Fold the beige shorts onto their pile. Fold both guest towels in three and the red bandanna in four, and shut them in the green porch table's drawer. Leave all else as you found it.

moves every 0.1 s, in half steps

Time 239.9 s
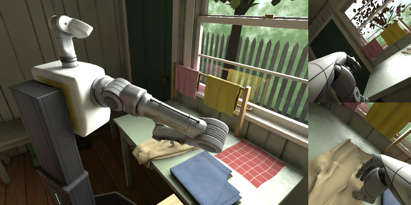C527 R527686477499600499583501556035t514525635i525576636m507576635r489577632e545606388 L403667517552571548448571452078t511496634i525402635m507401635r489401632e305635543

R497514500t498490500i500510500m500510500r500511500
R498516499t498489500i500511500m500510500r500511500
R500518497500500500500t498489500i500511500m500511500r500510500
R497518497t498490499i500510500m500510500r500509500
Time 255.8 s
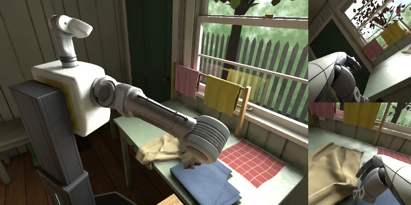C527 R542686452480593531584500554034t514526635i525576635m507576635r489577631e530583357 L403667517552571548448571452078t511496634i525402635m507401635r489401632e305635543

R496476492498498490500t500499500i500501500m500501500r500501500
R496466489497496487500t499496500i500503500m500503500r500504500
R497460487499496489500t500499500i499500500m500501500r500501500e502452504
R497458487500498487500t499497500i500503500m500503500r500503500e505446509
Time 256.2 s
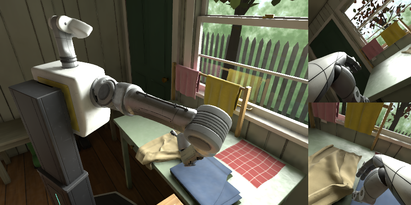C527 R543679450487595530582493556039t514523635i525578635m507579635r489579631e530575357 L403667517552571548448571452078t511496634i525402635m507401635r489401632e305635543

R497460487499498489500t500500499i500501500m500501500r500500501e505446512
R499464489497496487500t499496500i500504500m500503500r500503500e507448516
R498472490499496489500t499496500i500504500m500504500r500504500e506460515
R495484496e502480507
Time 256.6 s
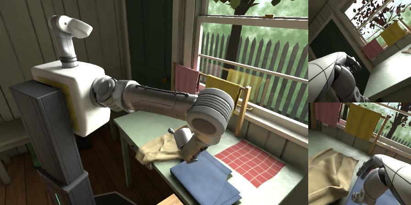C527 R543672448495596529580487558048t513519634i525583636m507583635r489583631e532564361 L403667517552571548448571452078t511496634i525402635m507401635r489401632e305635543

R497494497500500497500
hold
hold
hold
R497498500 B499499494
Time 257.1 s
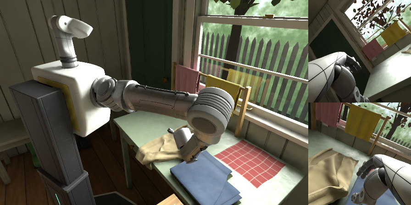C527 R543672448495596529580486558049t513518634i525583636m507584635r489584631e532564361 L403667517552571548448571452078t511496634i525402635m507401635r489401632e305635543

B496497483
B493496470
B491494459
R498498496 B489493449
